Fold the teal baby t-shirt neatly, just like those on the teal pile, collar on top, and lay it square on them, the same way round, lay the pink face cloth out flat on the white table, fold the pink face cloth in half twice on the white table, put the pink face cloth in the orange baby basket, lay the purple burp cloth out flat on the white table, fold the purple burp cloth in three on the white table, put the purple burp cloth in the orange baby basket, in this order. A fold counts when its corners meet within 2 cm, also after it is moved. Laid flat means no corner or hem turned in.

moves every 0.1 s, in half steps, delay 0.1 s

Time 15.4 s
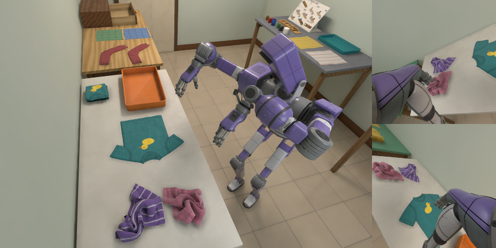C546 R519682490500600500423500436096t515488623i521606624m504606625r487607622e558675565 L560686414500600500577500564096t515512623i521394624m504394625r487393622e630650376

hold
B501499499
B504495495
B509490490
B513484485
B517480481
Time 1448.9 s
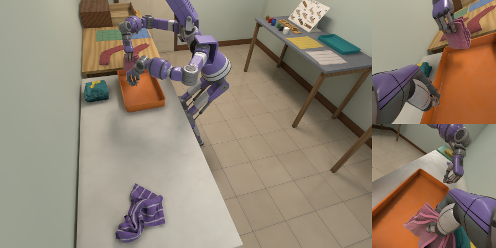C546 R416712619499600504526504403003t517534626i521553627m504551626r487547622e439676705 L432720555500600500584500446000t515459624i521449626m504451625r487449621e520674515

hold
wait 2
R500504500
R500510500
R502520501503502499500
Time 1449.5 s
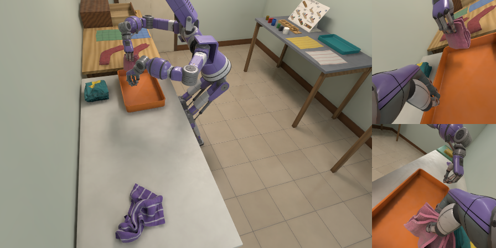C546 R416713619499600504526504403003t517534626i521553627m504551626r487547622e439676705 L432720555500600500584500446000t515459624i521449626m504451625r487449621e520674515

R501524503504502501500
R501530503504504501500
R501530506504504501500
R500532507506504502500
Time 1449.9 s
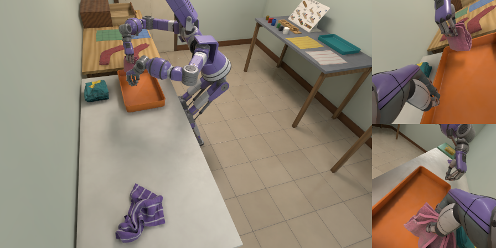C546 R416717620499600506524506403003t517534626i521553627m504551626r487547622e439678705 L432720555500600500584500446000t515459624i521449626m504451625r487449621e520674515

R500530507506502502500
R497530508506502502500
R498528511506504502500
R496526517506506502500
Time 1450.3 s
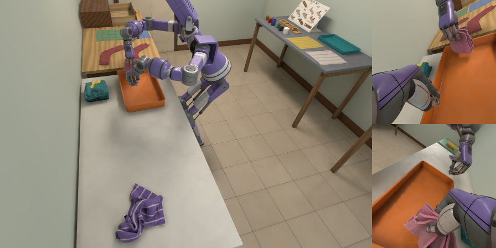C546 R416724621498600510522510403003t517534626i521553627m504551626r487547622e439681706 L432720555500600500584500446000t515459624i521449626m504451625r487449621e520674515

R493524522508506503500
R493524522509504501500
R494522517511502502500
R498522506512502503500e497494491
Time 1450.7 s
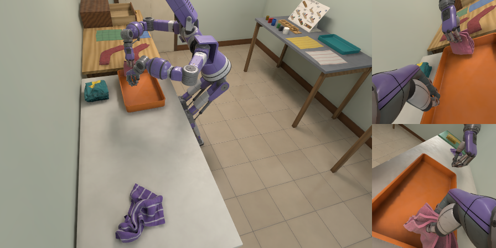C546 R415729626497599515518515403003t517533626i521553627m504551626r487547622e440682708 L432720555500600500584500446000t515459624i521449626m504451625r487449621e520674515

R502522494515500503500e493490478
R505522484519500503500
R506522480521500504500
R505520477521500504500
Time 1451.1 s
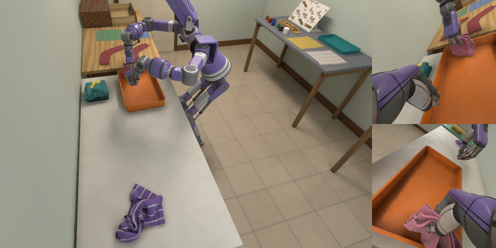C546 R415734626496597525518525405003t517533626i521553627m504551626r487547622e438681704 L432720555500600500584500446000t515459624i521449626m504451625r487449621e520674515

R506520476518500505500
R507522474518500505500
R509522472517500504500
R509522472518500502500
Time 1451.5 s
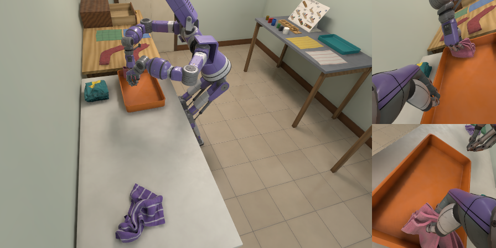C546 R416738621493592538517539409003t517533626i521553626m504551626r487547622e436680694 L432720555500600500584500446000t515459624i521449626m504451625r487449621e520674515

R509522472519500503500
R509520472518500505500
R507520474517500504500
R506520476515500503500
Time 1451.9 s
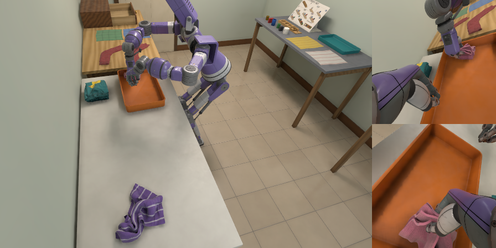C546 R418742616491586550516550415003t517533626i521553626m504550626r487547622e436681682 L432720555500600500584500446000t515459624i521449626m504451625r487449621e520674515

R507518478515500503500
R504514483511500502500
R503510488508500503500
hold
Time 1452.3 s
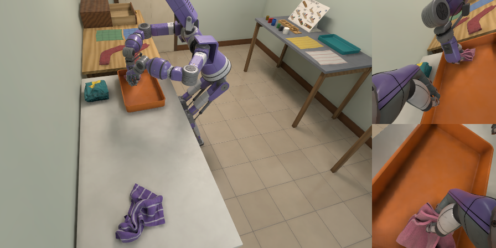C546 R419746612490581558515559420003t517533626i521553626m504550626r487547622e436682672 L432720555500600500584500446000t515459624i521449626m504451625r487449621e520674515

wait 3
R500500500
hold
hold
R501504498503500499500
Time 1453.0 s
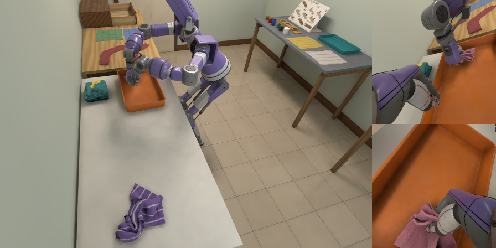C546 R419746611489580559514560421003t517533626i521553626m504550626r487547622e436682671 L432720555500600500584500446000t515459624i521449626m504451625r487449621e520674515

R502508494506500502500
R504512491507500500500
R504510491507500500500
R503510492506500502500
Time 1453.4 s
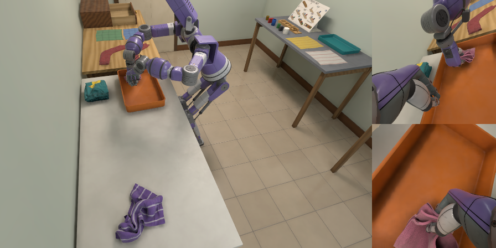C546 R420748610489578562514563423003t517533626i521553626m504550626r487547622e437682668 L432720555500600500584500446000t515459624i521449626m504451625r487449621e520674515

R503510492506498502500
R501508496
hold
hold
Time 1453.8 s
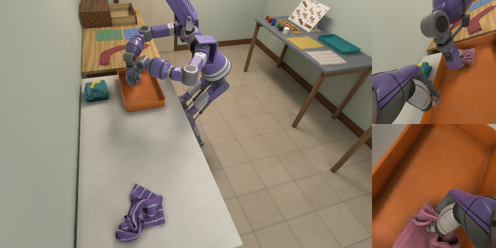C546 R420750609488576564514565426003t517533626i521553626m504550626r487547622e438683665 L432720555500600500584500446000t515459624i521449626m504451625r487449621e520674515

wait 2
Rt502535484i498479490m500491495r500502500
Rt500519493i499493497m500502498r499510501
Rt499500498i500509499m500514500r500515500
Rt499492499i500514499r500515500
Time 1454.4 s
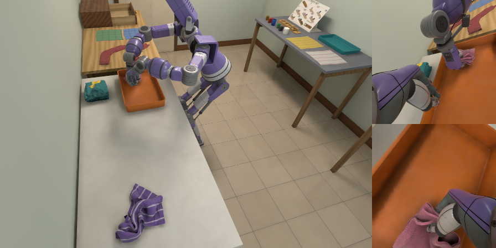C546 R420750609488576564514565426005t516534625i521555627m503554626r487553623e438683665 L432720555500600500584500446000t515459624i521449626m504451625r487449621e520674515

Rt499490499i500514498m501514499r501509499
Rt499491499i500511498r500508499
Rt499497500i500503500m500504500
Ri500499501m500500501
